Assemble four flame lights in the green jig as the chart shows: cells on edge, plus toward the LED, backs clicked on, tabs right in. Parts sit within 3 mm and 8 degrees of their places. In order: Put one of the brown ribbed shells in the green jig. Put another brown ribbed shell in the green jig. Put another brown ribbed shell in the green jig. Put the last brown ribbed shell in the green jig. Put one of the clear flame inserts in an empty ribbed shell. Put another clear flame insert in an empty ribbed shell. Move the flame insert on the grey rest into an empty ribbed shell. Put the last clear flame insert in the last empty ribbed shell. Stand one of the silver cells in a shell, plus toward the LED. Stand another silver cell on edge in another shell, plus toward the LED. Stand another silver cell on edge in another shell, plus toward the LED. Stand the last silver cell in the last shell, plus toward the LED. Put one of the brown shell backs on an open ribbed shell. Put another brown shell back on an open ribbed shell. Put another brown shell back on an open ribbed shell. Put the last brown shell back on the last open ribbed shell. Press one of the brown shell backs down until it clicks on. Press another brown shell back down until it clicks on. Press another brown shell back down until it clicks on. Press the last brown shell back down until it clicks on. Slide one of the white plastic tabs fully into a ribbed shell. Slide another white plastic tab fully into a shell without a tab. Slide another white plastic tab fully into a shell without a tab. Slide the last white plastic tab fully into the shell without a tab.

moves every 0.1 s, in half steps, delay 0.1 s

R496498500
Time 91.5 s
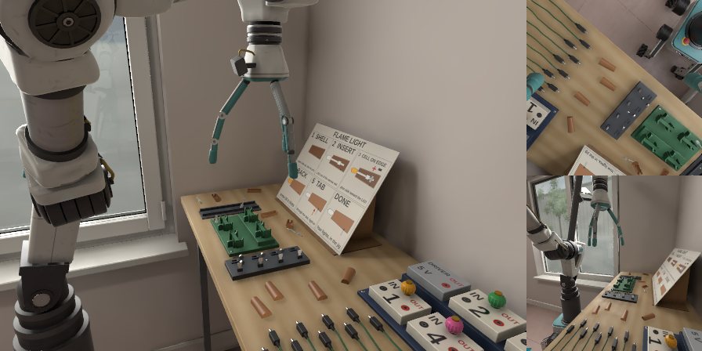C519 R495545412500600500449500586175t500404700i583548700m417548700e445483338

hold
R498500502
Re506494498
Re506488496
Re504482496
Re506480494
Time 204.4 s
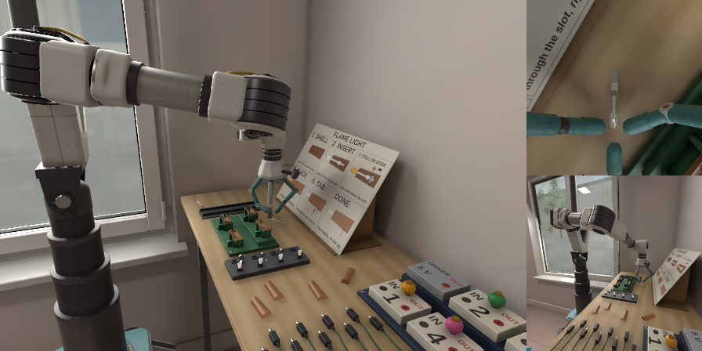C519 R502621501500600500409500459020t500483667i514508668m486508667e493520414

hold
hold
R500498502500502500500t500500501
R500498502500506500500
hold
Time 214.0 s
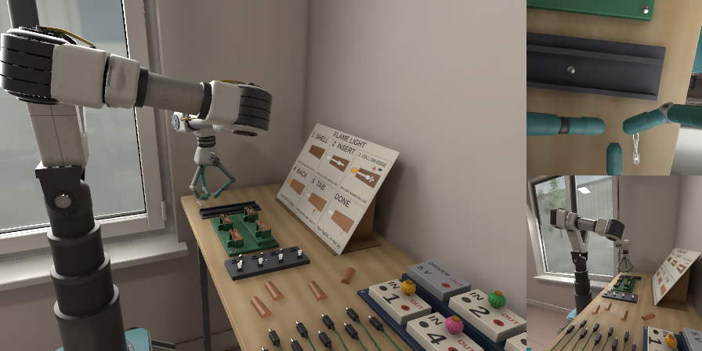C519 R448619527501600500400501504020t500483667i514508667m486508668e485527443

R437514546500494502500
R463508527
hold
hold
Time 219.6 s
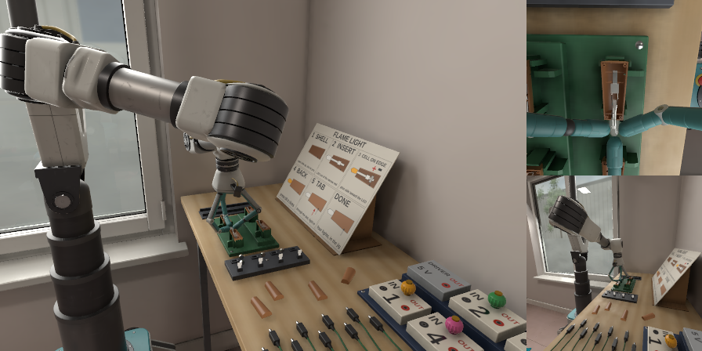C519 R473619471502600506401501514009t500488668i510506668m492505667e489522381

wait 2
Rt500499500i501500500
Rt500498500i501501500m499501500
Rt500498500i502501500m498501500
Rm497502500
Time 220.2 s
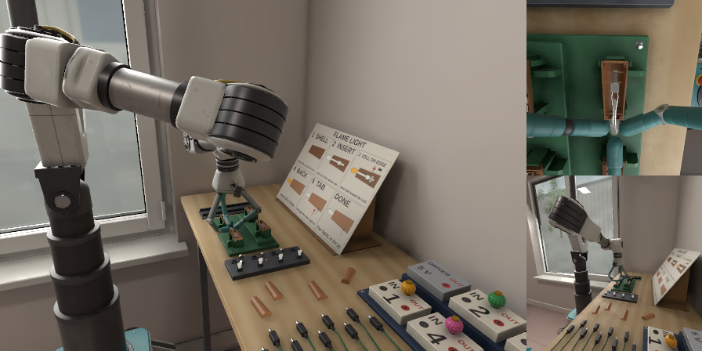C519 R473619471502600506401501514011t500487668i511506668m491506667e489522381

R498496502m497501500
R498480500
R498464500
R498464500
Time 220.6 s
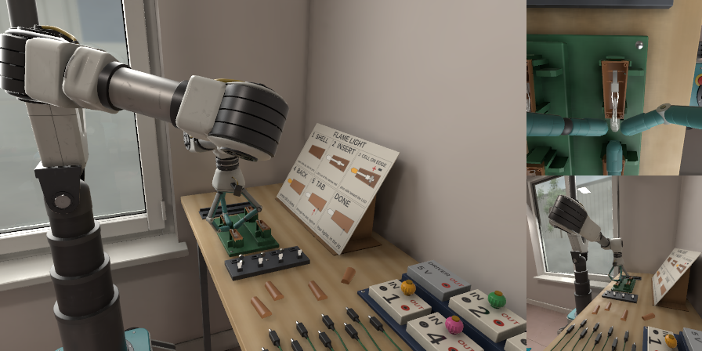C519 R473617471502600506401501514015t500486668i512507668m488507667e489521381

hold
hold
hold
hold
hold
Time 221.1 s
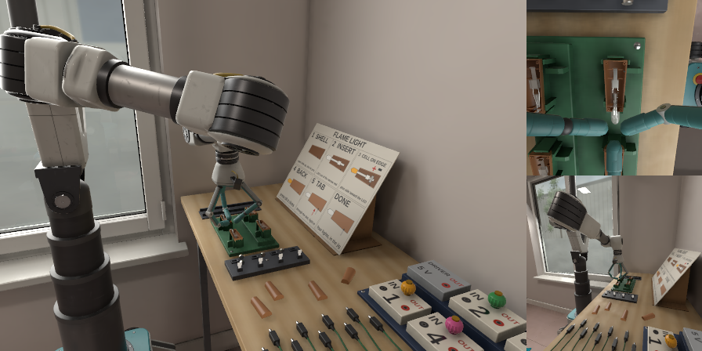C519 R473614471502600506401501514015t500486668i512507668m488507667e489519380

R499484510503498494500
R501470520505496489500e505484505
R500452534508496483500
R501442540510494481500
R501446538508494481500
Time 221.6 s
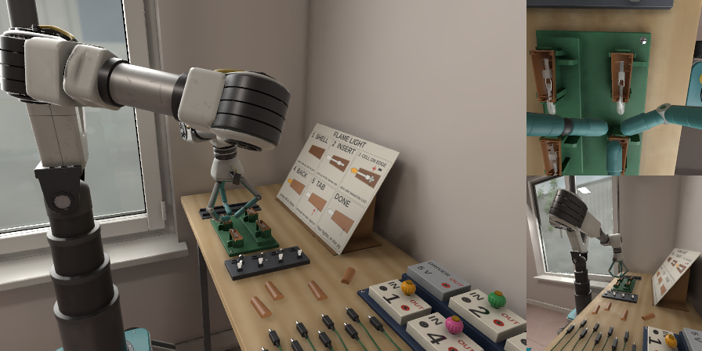C519 R474610474507599508401506512015t500486668i512507668m488507667e490517382

R502454530506496485500
R500472518
R499486510501500496500
hold
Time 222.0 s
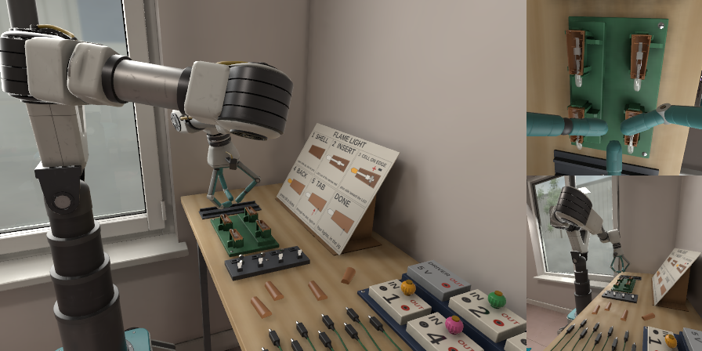C519 R475602480516598513402514510015t500486668i512507668m488507667e491514385

hold
hold
Rt500496504i503502504m497502504
Rt500479519i517510519m483510519
Rt500450530i542524530m458524531
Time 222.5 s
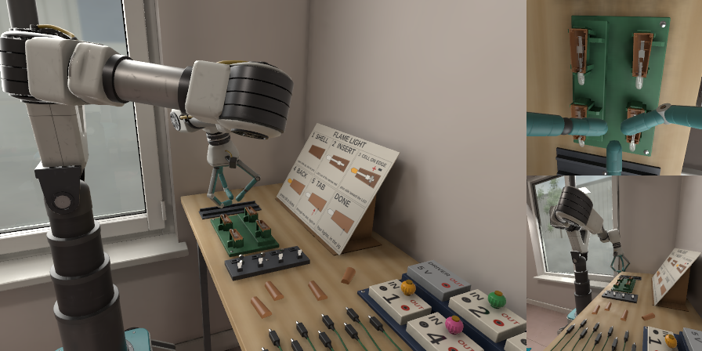C519 R475601480516598513402515510017t500485669i513507669m487507668e491514386

Rt500434524i553530525m447530525
Rt500448509i543525510m457525510
Ri528516500m472516500
Rt500491499
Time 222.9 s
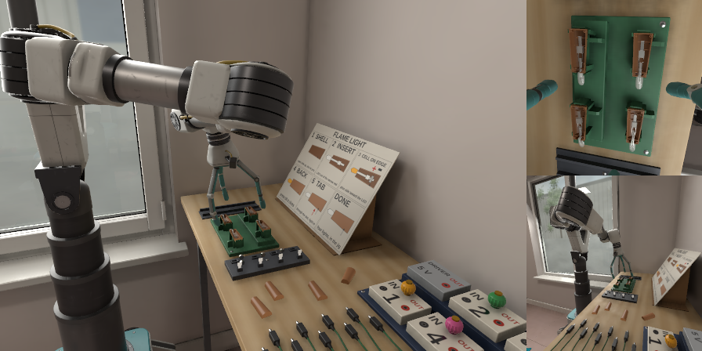C519 R475601480516598513402515510153t500413701i570540701m430540701e491514386

hold
hold
R499498508501498496500t500506500i495497500m506497500
R498498514503498492500t500512500i490494500m511494500
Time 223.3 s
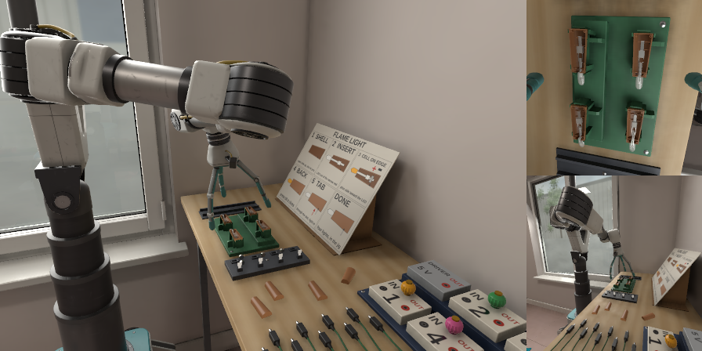C519 R475601480516598513402515510175t500404700i583548700m417548699e491514386

R499500520505496489500t500511500i490494500m510494500
R499500522505498489500t500511500i490495500m510494500
R499500522505498489500t500511500i490494500m510494500
R499498522505498489500t500511500i490494500m510494500
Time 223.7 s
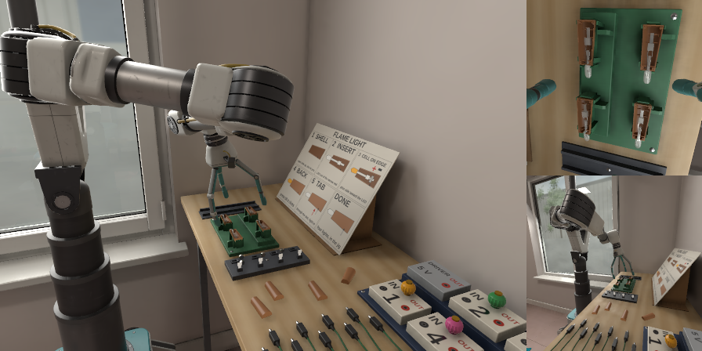C519 R476601483522596516403520509146t500421700i569540700m432539700e491516388

R499500520505496489500t500511500i490494500m510494500
R501500520505496489500t500511500i490494500m510494500
R501500520504496487500t500511500i490494500m510494500
R501500522504498487500t500511500i490494500m510494500
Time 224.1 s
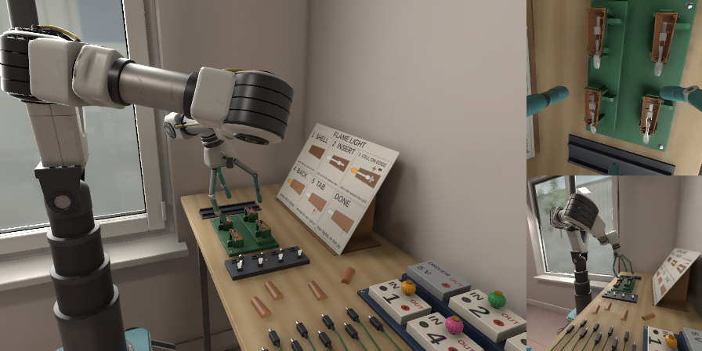C519 R477602487527594519404526508114t500436700i555532700m445531700e492518391

R499500522504498487500t500511500i490494500m510494500
R499500522505498489500t500511500i490494500m510494500
R499500520505498489500t500512500i490494500m510494500
R499500520505498489500t500512500i490494500m511494500
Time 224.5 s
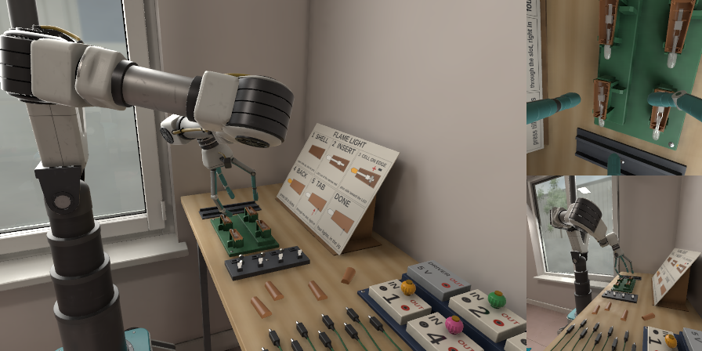C519 R477602491534592521406533507084t500451700i542524700m458524700e492520395

R499500520505496489500t500512500i489494500m511494500
R501500522504496487500t500512500i489494500m511494500
R501500522504498487500t500513500i489494500m511494500
R501500520504498487500t500513500i489494500m511494500
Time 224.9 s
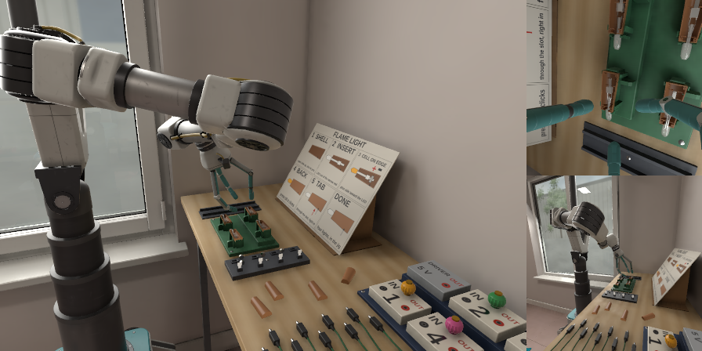C519 R478602495539589525408539506052t500468700i528516700m473516700e492522398

R499500522505498489500t500513500i489494500m511494500
R499500522503498490500t500512500i489494500m510494500
R501500520503498490500t500502499i497498499m502499499
R501500520503498490500t500502499i497498499m503498499
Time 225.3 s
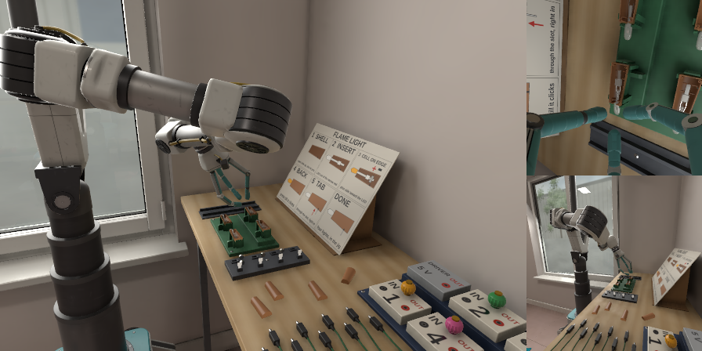C519 R479602498545585527411545506019t500485700i514508700m486508700e492524402

R500500514503498492500m501499500
Rt500503500i498499500m502499500
hold
hold
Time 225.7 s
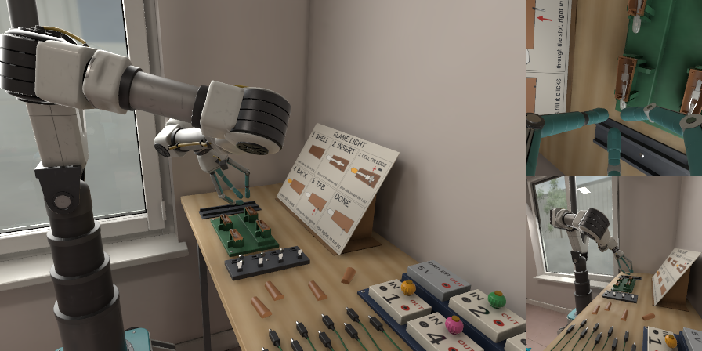C519 R479602501548583529413548506016t500486699i513507699m487507699e492526405

hold
R498518500
R498534500
R500538502
R502528504
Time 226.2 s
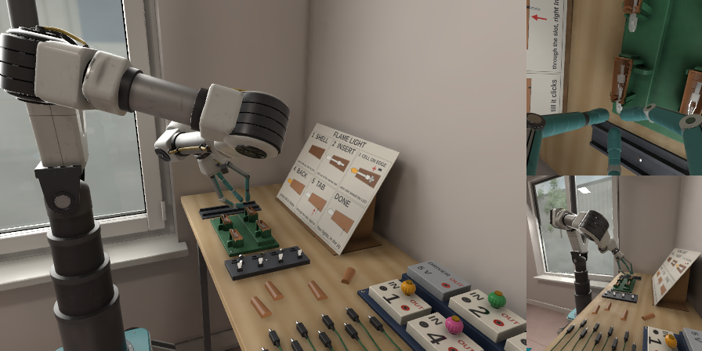C519 R479606501548583529413548506016t500486699i513507699m487507699e492527404

R504514503
R502506504e502494498
R502500504
R502498504
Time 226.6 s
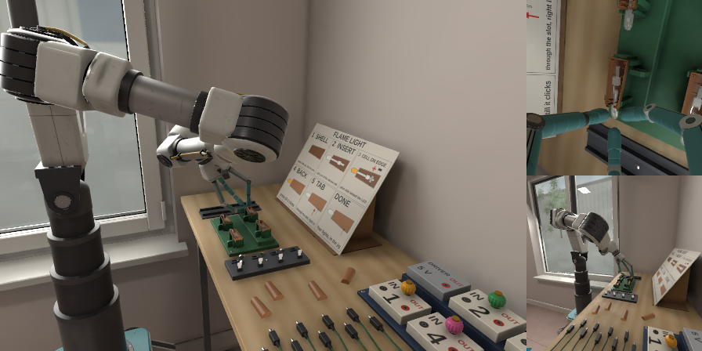C519 R480609501548583529413548506016t500486699i513507699m487507699e491529405

hold
R500498502
hold
hold
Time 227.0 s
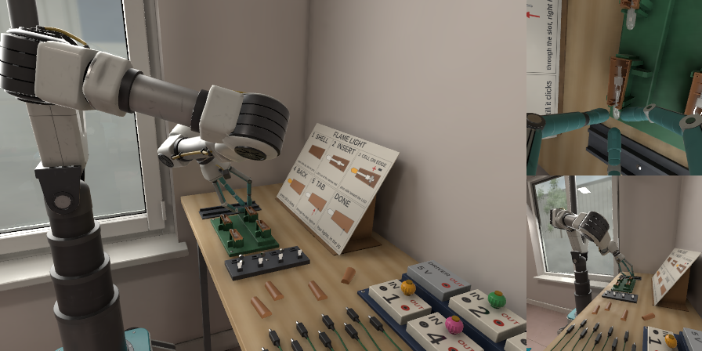C519 R481609501548583529413548506016t500486699i512508699m487507699e491528405

hold
R496490499
R492480497
R492468497
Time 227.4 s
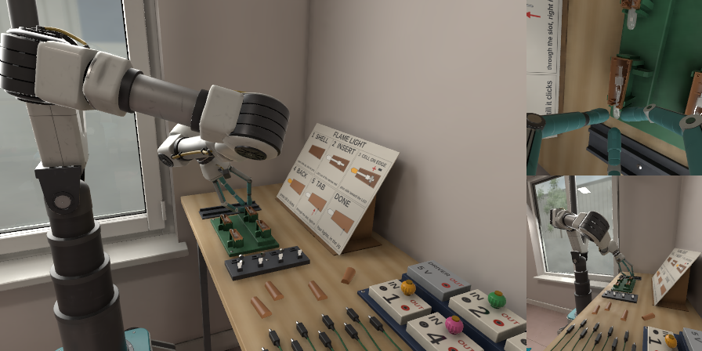C519 R481608501548583529413548506016t500486699i512508699m487507699e491528405

R494462499
R496470501
hold
hold
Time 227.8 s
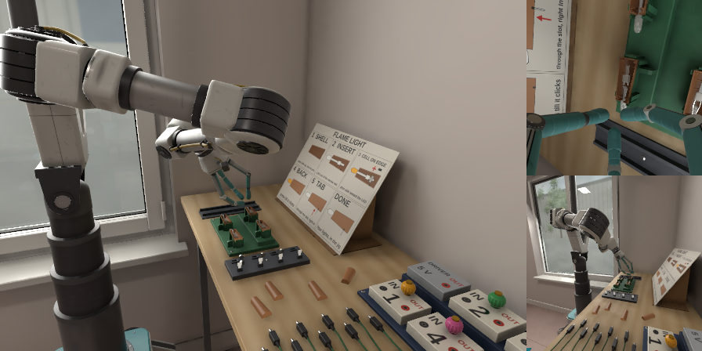C519 R480603501548583529413548506016t500486699i513507699m487507699e492525404

hold
R497514504
R495528505
R497532504
R499524504
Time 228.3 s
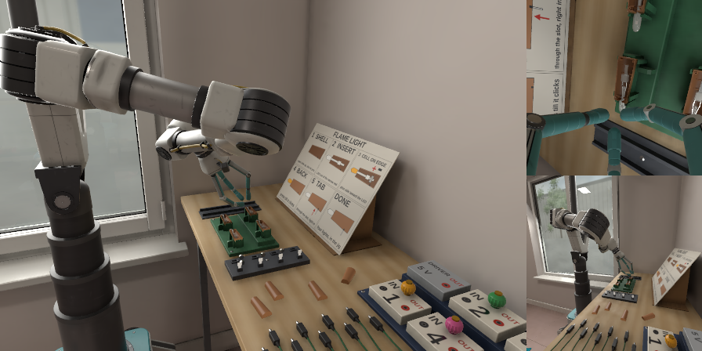C519 R480605501548583529413548506016t500486699i513507699m487507699e492526405

R501512504
hold
hold
hold
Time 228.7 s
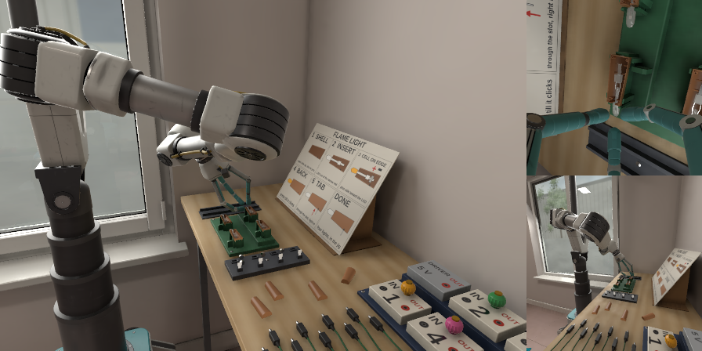C519 R480608502548583529413548506016t500486699i513507699m487507699e491528405

R500498500
R500498502
R502498502
R502498504
hold
